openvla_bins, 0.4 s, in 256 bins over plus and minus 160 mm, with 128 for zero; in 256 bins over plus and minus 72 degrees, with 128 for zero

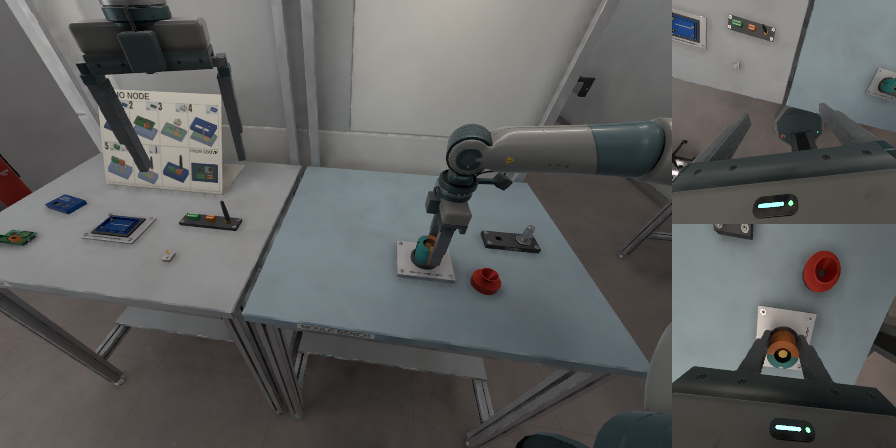R 231 64 642, 0 75 66, -15 66 -74, 49. L -217 -104 411, 0 75 67, 97 -16 19, 128. Camera 519, 0 -74 -67

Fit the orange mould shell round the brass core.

128 129 129 128 128 128 71 128 128 128 128 128 128 255
